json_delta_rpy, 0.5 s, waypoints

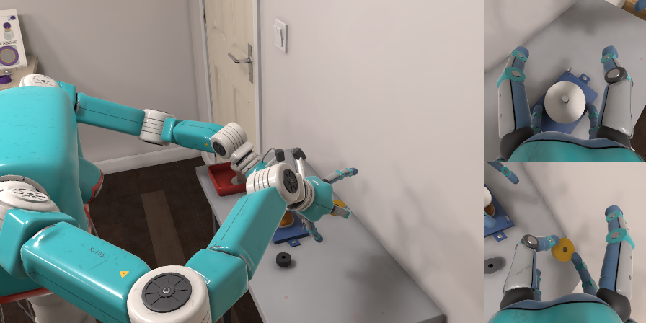R 607 -268 166, 75 30 -58, 35 -93 -2, 29, tips 0 -21 123, 76 0 122, 0 21 122, -76 0 122. L 575 -111 65, 48 -60 -64, -25 -80 55, 126, tips 0 73 123, 72 0 123, 0 -69 124, -70 0 124. Base. Camera 211 -918 711, 26 82 -51, 95 -32 -4

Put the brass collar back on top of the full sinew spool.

{"right": {"position": {"x": -14.1, "y": 36.4, "z": -5.0}, "rotation": {"roll": 0.0, "pitch": -0.3, "yaw": -0.1}, "grip": 0.11, "thumb": {"thumb_x": 0.0, "thumb_y": 16.4, "thumb_z": -7.8}, "index": {"index_x": -0.2, "index_y": 0.0, "index_z": 0.1}, "middle": {"middle_x": 0.0, "middle_y": -22.9, "middle_z": -11.8}, "ring": {"ring_x": 0.4, "ring_y": 0.0, "ring_z": 0.2}}, "left": {"position": {"x": -15.8, "y": 15.9, "z": 70.0}, "rotation": {"roll": 0.0, "pitch": -0.1, "yaw": 0.0}, "thumb": {"thumb_x": 0.0, "thumb_y": -0.3, "thumb_z": -0.1}, "index": {"index_x": 0.6, "index_y": 0.0, "index_z": 0.1}, "middle": {"middle_x": 0.0, "middle_y": -3.3, "middle_z": -0.8}, "ring": {"ring_x": -2.3, "ring_y": 0.0, "ring_z": -0.5}}, "base": {"forward": 0.1, "left": 0.0, "turn_left": 0.0}}
